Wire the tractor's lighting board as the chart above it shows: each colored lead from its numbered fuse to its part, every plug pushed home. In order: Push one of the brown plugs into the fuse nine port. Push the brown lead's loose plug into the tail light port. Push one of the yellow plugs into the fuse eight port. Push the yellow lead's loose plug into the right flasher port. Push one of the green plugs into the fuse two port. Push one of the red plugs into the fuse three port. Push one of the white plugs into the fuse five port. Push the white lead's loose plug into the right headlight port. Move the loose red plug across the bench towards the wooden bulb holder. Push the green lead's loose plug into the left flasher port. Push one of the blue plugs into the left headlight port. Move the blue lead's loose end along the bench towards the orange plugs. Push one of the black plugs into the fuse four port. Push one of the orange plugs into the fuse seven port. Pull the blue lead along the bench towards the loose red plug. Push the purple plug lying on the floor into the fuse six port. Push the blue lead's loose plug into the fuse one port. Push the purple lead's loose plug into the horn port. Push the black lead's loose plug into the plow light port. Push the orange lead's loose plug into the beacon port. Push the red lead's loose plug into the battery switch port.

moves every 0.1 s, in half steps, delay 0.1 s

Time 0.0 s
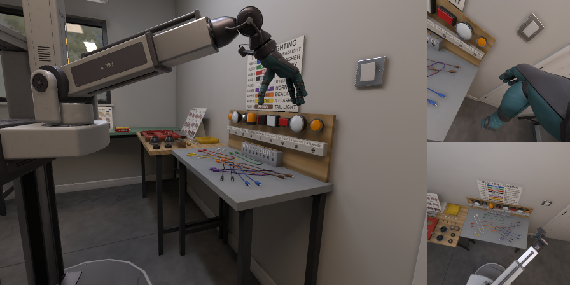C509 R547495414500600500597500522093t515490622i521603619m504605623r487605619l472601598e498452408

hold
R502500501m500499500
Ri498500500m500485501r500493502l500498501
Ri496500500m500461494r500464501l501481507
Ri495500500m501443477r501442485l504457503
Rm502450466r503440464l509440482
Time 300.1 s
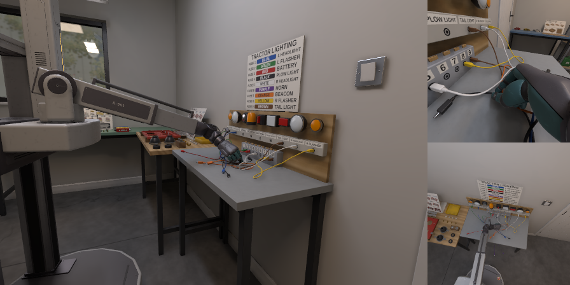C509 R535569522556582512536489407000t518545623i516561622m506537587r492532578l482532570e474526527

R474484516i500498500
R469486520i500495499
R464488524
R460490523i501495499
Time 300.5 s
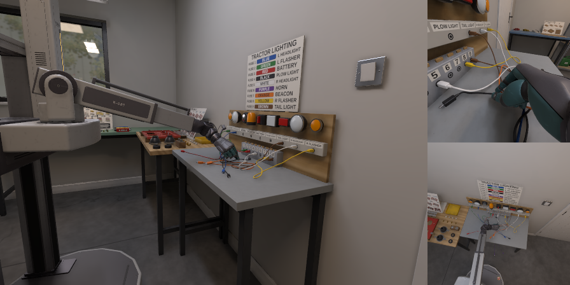C509 R528565526556582512536489407000t518546623i516561622m506537587r492532578l482532570e467523531

R454494524
R451498522
R447500519
R448502515
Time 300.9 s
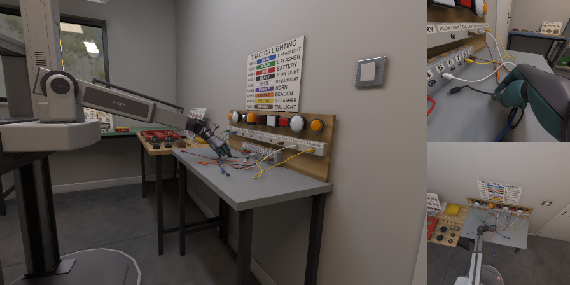C509 R518564531557582512536489407000t518545623i516559622m506537587r492532578l482532570e457522535

R448504512
R453506509
R459506503t498508496i500495499
R470506498501500503500t500522489i503481494m501498496r500499496l501500498
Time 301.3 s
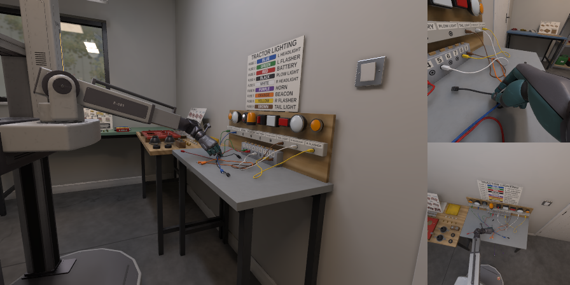C509 R508565534557581512536489407000t517545623i516559622m506537587r492532578l482532570e449522536

R478504497t503534479i506469486l502499496
R488502499t503537475i507466482m501498496r500499496
Ri507467482m500498496r500499496l502499496
Rr500499496l501499496
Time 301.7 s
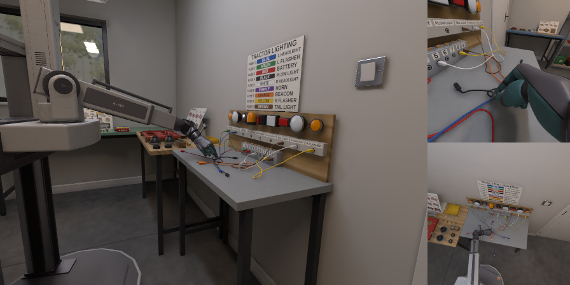C509 R503566533556582512536489407000t518547622i517556621m506537586r492531575l483531567e445522535

Rr500499496l501499496
Rm501498496r500499496l501499496
R503504499t503532479i506471485m501499497l501500499
R503510499t500513491i503487495m500499498r500500502l500500502
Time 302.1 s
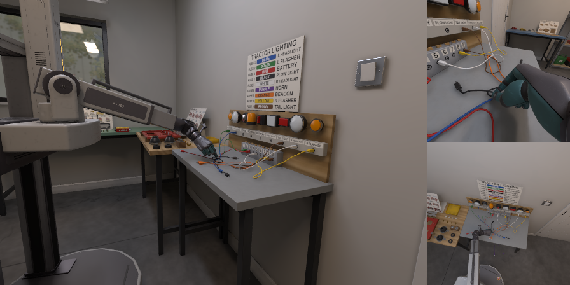C509 R503566533556582512536489407000t518547623i517555621m506536585r492529570l484530561e445523536

R501512498t497489498i499506501m500500501r499502506l499502506
R501510498t497481500i498513502r499502506l499502506
Rt496480500i497514502r500501503l499501505
Rt498488501i498509501m500500501r500501502
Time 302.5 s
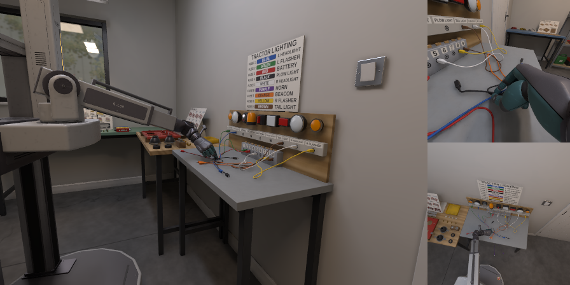C509 R503568534556582512536489407001t516534622i516563622m506536586r491531576l482531567e445524536

R501498498m500500501r500500502l500501502
Rl500501502
R501490498l500501502
R501478498l500501502
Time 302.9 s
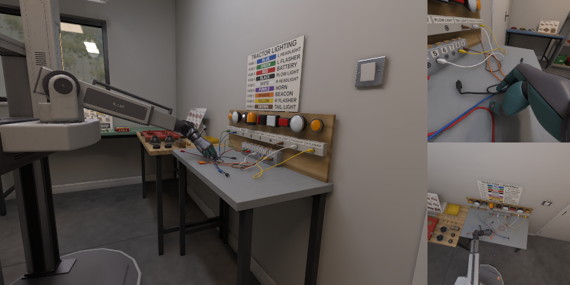C509 R503567534556582512536489407011t515526622i515568623m506536587r491531578l482532569e445523536

R501468498
R501462498
R514470507501504498500
R536490525501514496500r500500499
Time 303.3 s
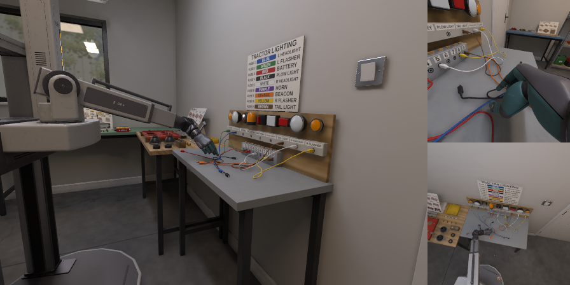C509 R503561533556582512536490407011t515526622i515568623m506536587r491531579l482532570e445519535

R552506541499522494500
R557512544500524493500
R556512542502524494500
R556512542502524494500
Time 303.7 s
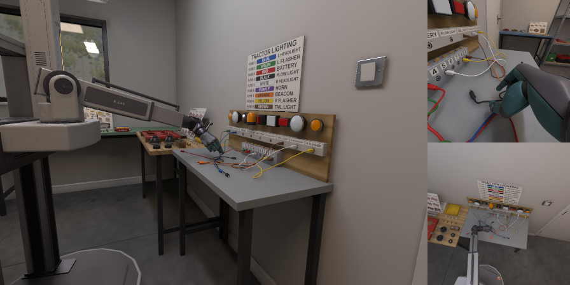C509 R513561542561580503521489403011t515526622i515568623m506536587r491531578l482532570e459521551

R545508534501518496500
R523504516
R505500503500502500500
hold
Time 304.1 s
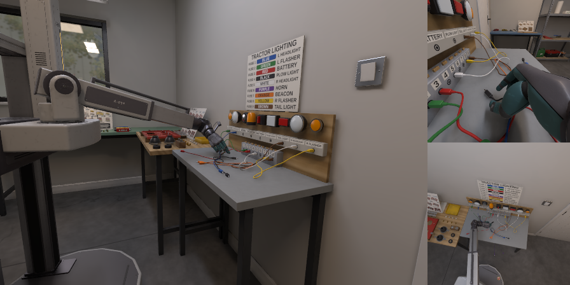C509 R520563547562578497510488401011t515526622i515568623m506536587r491531578l482532570e466523559

hold
R500488500500506500500
R501476503500514500500
R502476508500522500500
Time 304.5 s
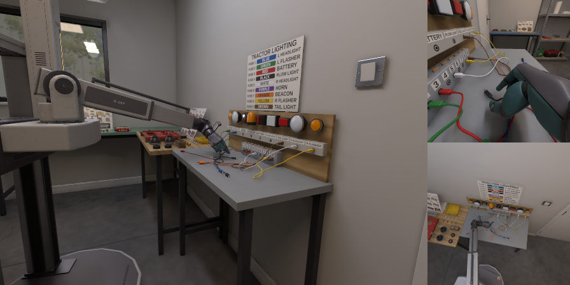C509 R520562547562578496508488401011t515526622i515568623m506536587r491531578l482532570e467522559

R499484512500528500500
R500500510500528500500
R501512506500524500500
R501520503500516500500
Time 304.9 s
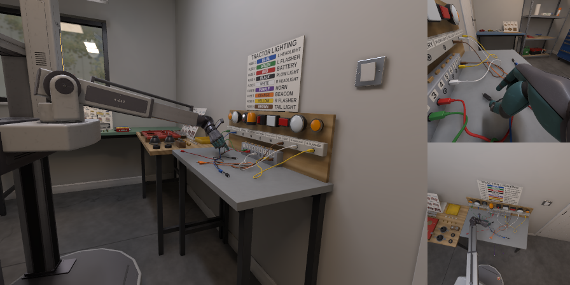C509 R520559549561578483488488401011t515526622i515568623m506536587r491531578l482532570e474521568

R502522501502510501500
R503514499
R501504498
hold
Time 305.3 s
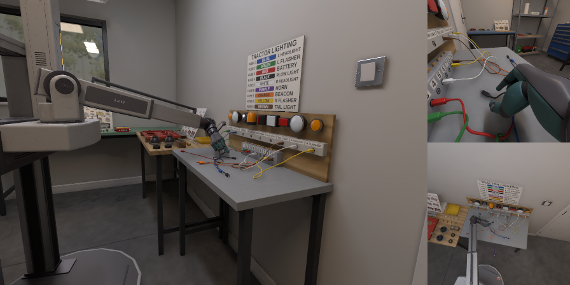C509 R520562550559578480481489402011t515526622i515568623m506536587r491531578l482532570e475523570

hold
R519504487
R534510475t500502500
R537518475500498500500t500505500i500498500
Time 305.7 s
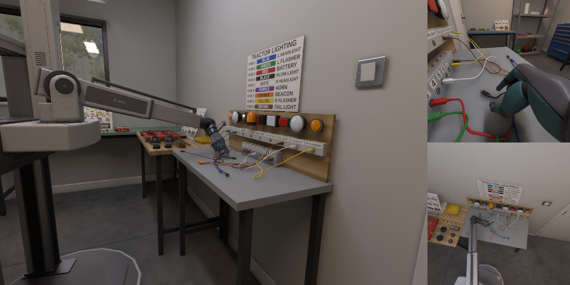C509 R522563548559578480481489402011t515526622i515568623m506536587r491531578l482532570e478524568

R529524479t500505500
R520528485t500505500i500497500
R510528492t500505500i500497500
R503520495t500504500i500497500
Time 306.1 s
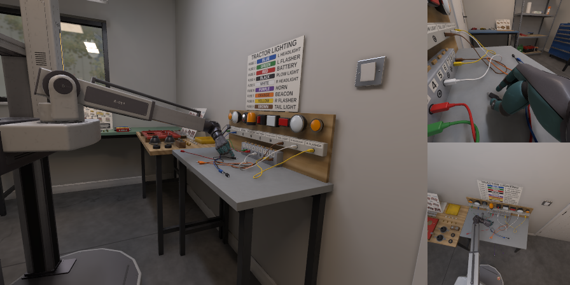C509 R527567545559578480482489402005t515531622i515567623m506536587r491531578l482532570e482528565

R502510497t500504500i501496499
Rt499503500i501495499
Rt498503500i500498500
Rt498504498
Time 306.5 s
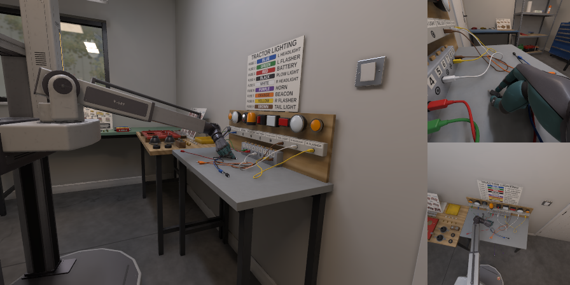C509 R527570545560578481483489402000t518536622i516562622m506536587r491531578l482532570e482530565

Rt499517492i502485496m500499496r500499496l501499497
Rt501528484i505472489m500498496
Rt502530482i506468486m500498496r500499496l502499496
Rt503530483i507466485m500498496r500499496l502500496
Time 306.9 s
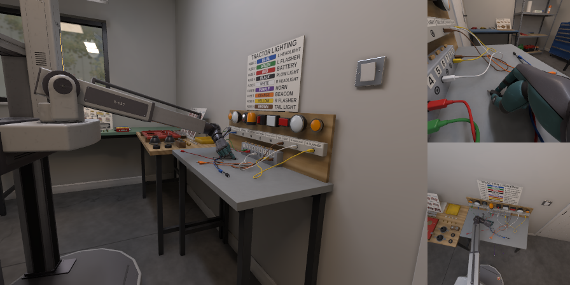C509 R528570544559578480482489402000t518541620i516562622m506535584r492530576l482531568e482530565

Rt501523489i504473490m501498496r500499496l502500496
R498498499t500515494i503482495m501499496r500499496l501499496
R492494502t499511496i502485496m500499496r500499496l501499496
R485486504m500499496r500499496l500499496
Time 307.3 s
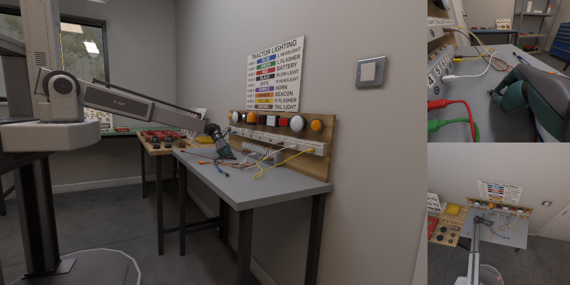C509 R527570544559578480482489402000t518541620i518562622m507533581r492529572l484531563e482530565

R470474508500498500500i501488497m500499496r500499496
R456462511503494499500t501513495i501491498m500499496r500499496l500500498
R454450510507486500500i501492498m500499496r500500496l500501498
R462446505509478501500t502512495m500499496
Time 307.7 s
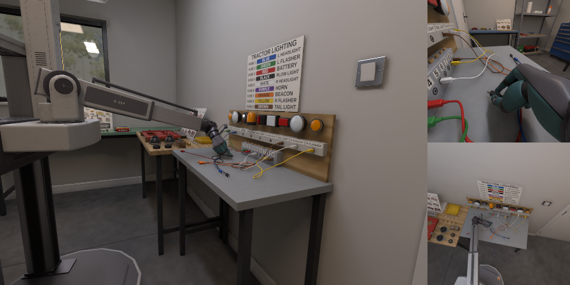C509 R520564547560578484486490401000t516539621i516561622m507532575r492528567l483530558e472522564

R488458499512472501500i501492498m500500497r500500497
R515474489512468501500m500500497r500500497
R540488481513468502500t502513495i502490498m500501498
R553496481514468500500t502516493i502486496r500501498
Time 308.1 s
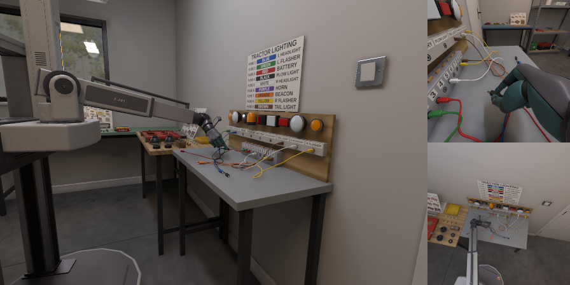C509 R518556547561579500504497400000t517539621i516562622m507532571r492528565l483531557e466515557

R564504481514468500500t502519491i503483495
R572510484513470499500t502521489i503479493
R579516492513472499500t503525486i505473490
R580522500512474501500t504529483i506468487
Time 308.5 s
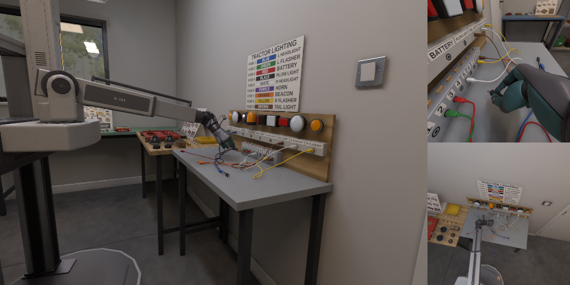C509 R533557544557579523528508404000t517541620i516562622m507533570r492529564l483531556e476514542

R570524507508480498500t504529483i506467486
R556522510506486499500
R538516509t504528483
R524510504t504527484i506468487
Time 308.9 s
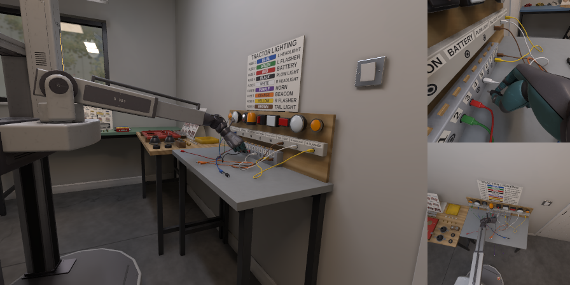C509 R546562547553577535540513409000t518542620i516562622m507533570r492529564l483531556e486517540

R510506502t503524487i505472489m500500499
R504502501t501516492i503481494r500500498l501500500
Rt500510496i502487497
hold
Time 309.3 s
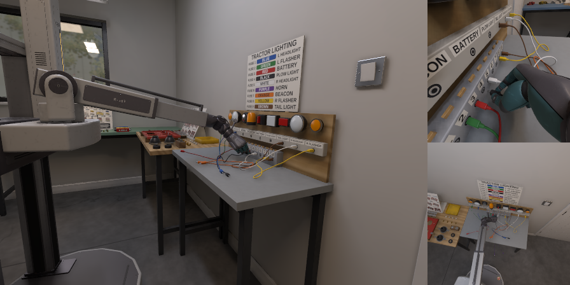C509 R548563548553577535541513410000t518542620i516563622m507533570r492529564l483531556e487518541

Rt500511495i502485496
Ri502487497
R507498500
R512496504
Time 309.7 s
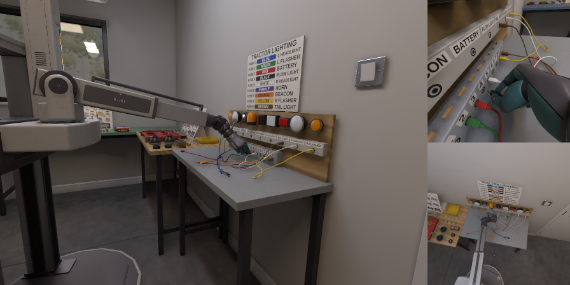C509 R548563548553577535541513410000t518541621i516563622m507533570r492529564l483531556e487518541

R514496505
R512498504
R510500502
hold
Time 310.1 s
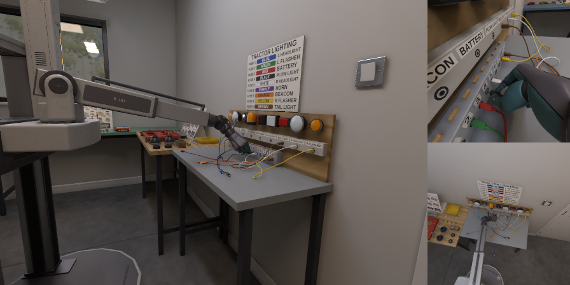C509 R550562549553577535540513409000t517540621i516562622m507533570r492529564l483531556e489518542

R504500501t502515493i502485496r499500499l500500501
Rt503518491i503481494
Rt503521490i504478493
Rt504524487i505473490
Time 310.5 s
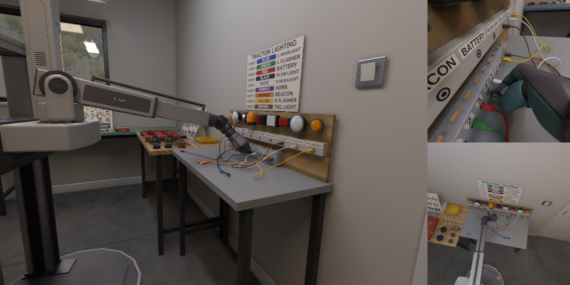C509 R551562549553577535540513409000t517541620i516562622m507533570r492529564l483531556e490518542

Rt504529483i506467486
R507502500
R507502500t504530482i507466485
R510502502
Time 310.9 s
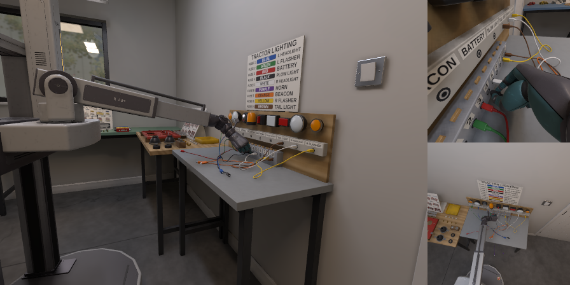C509 R551562549553577535540513409000t517542620i516562622m507533570r492529564l483531556e490518542

R513504506t505529483i507467486
R515504510t505528484i506468487
R515504513
R516506516
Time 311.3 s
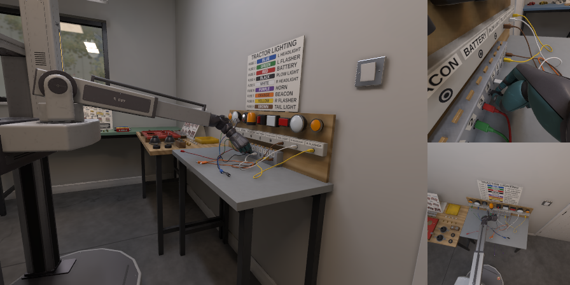C509 R552562550553577534540513409000t516543620i516563622m507533570r492529564l483531556e492518543

R514506515t505526485i506468487
R512504511t503525486
R514504507t504525485i507465486
R514504505t505526485i507463485
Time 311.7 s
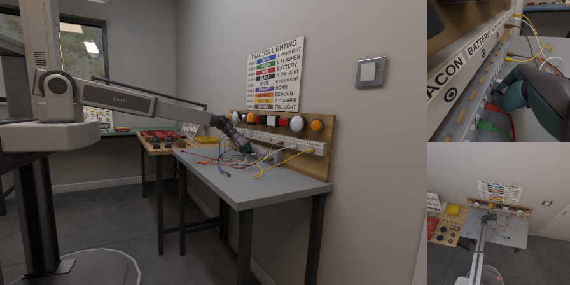C509 R553562551553577534540513409000t515545619i515565623m507533570r492529564l483531556e492518544

R515504503
hold
hold
hold
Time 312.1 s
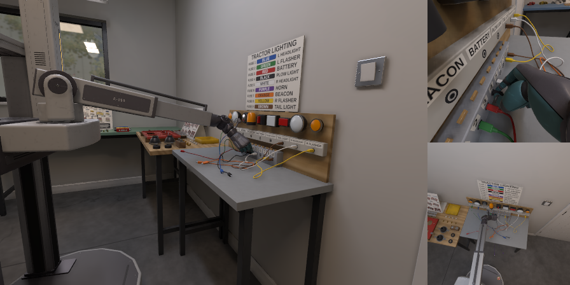C509 R553562551553577534540513409000t513544619i515564623m507533570r492529564l483531556e493518544

hold
hold
hold
R508504503t503514493i503481495
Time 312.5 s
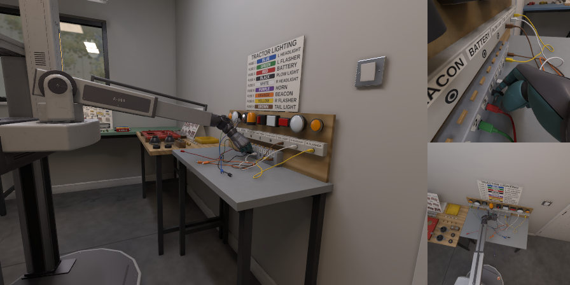C509 R553562551553577534540513409000t513544619i515564623m507533570r492529564l483531556e493518544

R504502501t500501500i500501500r500499500l499500500
R506500499t500499500r500500501l500500501
R505500496r500501500l501500500
R503500492t500500499i500499500r500501500l501500500
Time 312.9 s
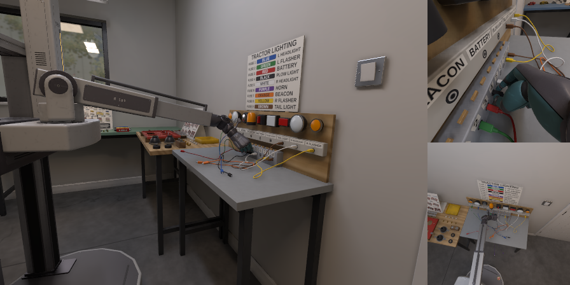C509 R553562551553577535540513409000t513542620i515566623m507533570r492528564l482531556e493518543

R500498490t501500499i500501500r500500499
R489488488500498500500t501499499i500503500
R473474486500496500500i500502500
R451458483501490498500i499500500
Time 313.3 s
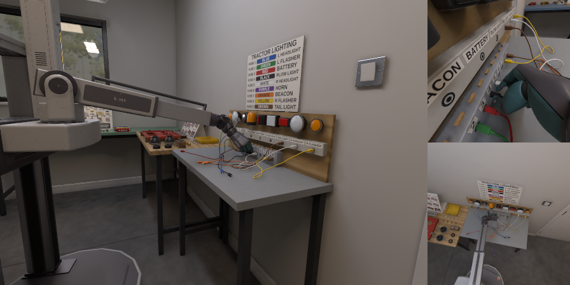C509 R552560549553577535541513410000t513539620i515568623m507533570r492529564l483531556e492517542

R433450485501482498500t501496501i500498500m500500503r500500503l500500505
R417448486502474497500t501492502m500502511r500501507
R410450489501466496500t501492502i500498500m500501508r500501505l500501507
R408458492501462496500m500500508r499502508l500500507
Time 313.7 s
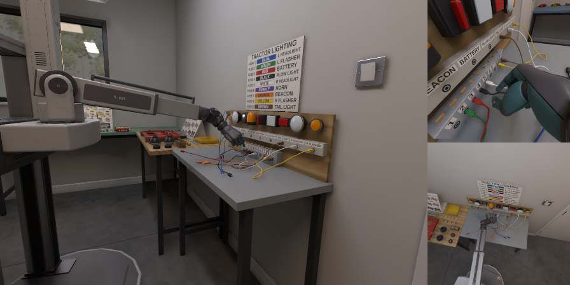C509 R534549546547576545558512419002t514533621i515566623m507534578r492529570l482531561e472506530

R413466496502462497500m500501506r499502507l500501509
R418472499502462497500t500498501r499502506
R421476501501462496500m499503505r500501503
R423478502501460496500l500501502
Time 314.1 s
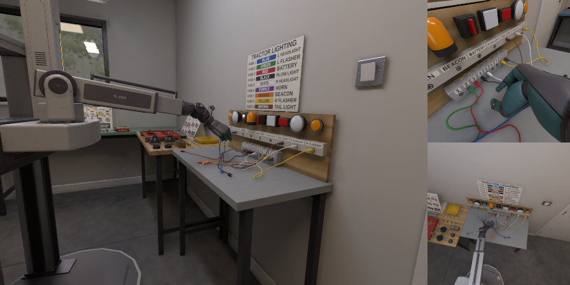C509 R517543546537574556576511436005t514530622i515565623m507534583r491531577l482532569e458502521

R427480503502460497500
R434482503502464497500m500501501
R444484503502466497500
R458488500501472498500
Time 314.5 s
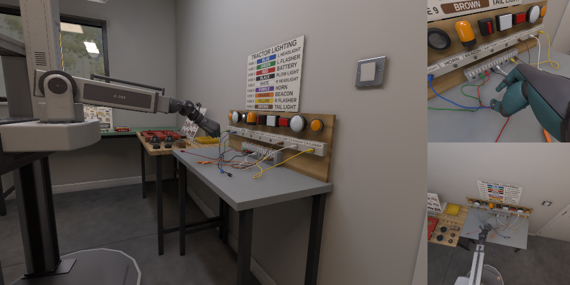C509 R501539547523573564590508458006t514530622i515565623m506536586r491532578l482532570e444500512

R475490497501478498500
R490494498
hold
hold
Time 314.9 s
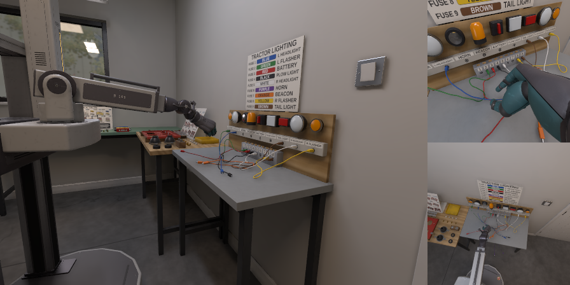C509 R496537547516572567595507470006t514530622i515565623m506537586r491532578l482532570e440498506

hold
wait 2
B503495500
R501500498 B507487500
B513478500
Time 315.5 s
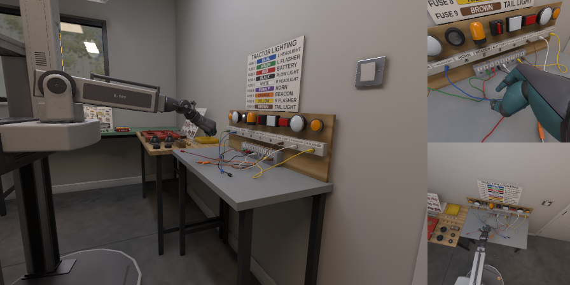C509 R497537546516572567595507470006t514530622i515565623m506537586r491532578l482532570e441498506

B518470500
B523461500
B526455499
R501500498 B530449499
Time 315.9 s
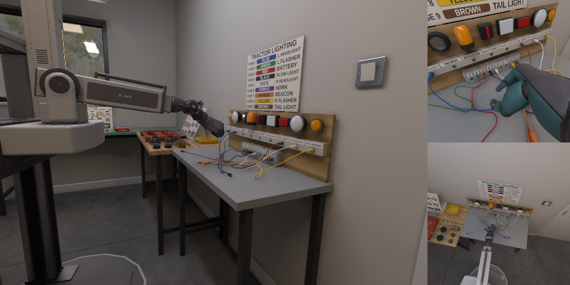C509 R510537531516572567595508470006t514530622i515565623m506537586r491532578l482532570e454498490

B532445500
B534441500
B535440499
B535440499
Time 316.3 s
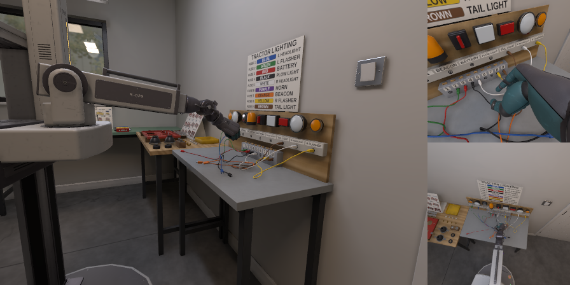C509 R526537513516572567595508470006t514530622i515565623m506537586r491532578l482532570e468498475

B534442500
B532446500
B529451500
B526456500
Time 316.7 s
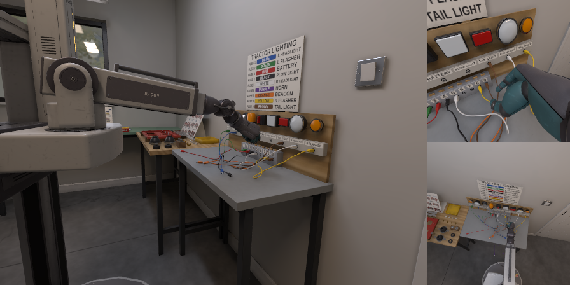C509 R545537492516572567595508470006t514530622i515565623m506537586r491532578l482532570e487498454

B522463500
B517471499
B511480499
B506490500
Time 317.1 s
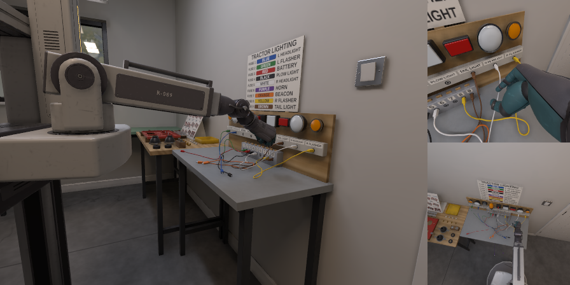C509 R557537479516572567595508470006t514530622i515565623m506537586r491532578l482532570e499498440

hold
hold
hold
hold
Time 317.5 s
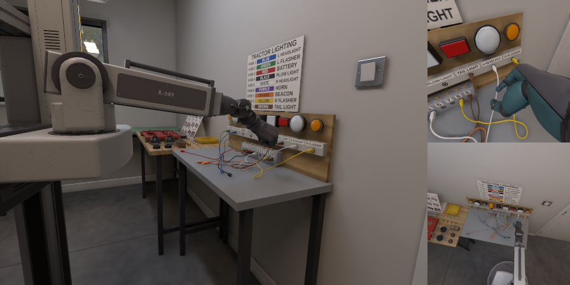C509 R557537478516572567595508470006t514530622i515565623m506537586r491532578l482532570e501498438

R501500498
R496502502500492500500
R489506505501484498500
R484508509501476498500
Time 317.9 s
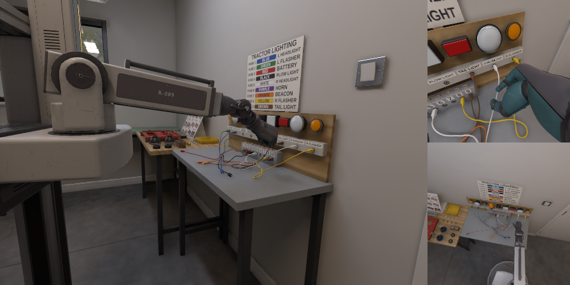C509 R557537479513572568596507473006t514530622i515565623m506537586r491532578l482532570e501498438

R478510511499470497500t501499500i500501500
R473510515501466496500t501497500i500503500
R470512518501462496500
R467512519502462497500t500498500
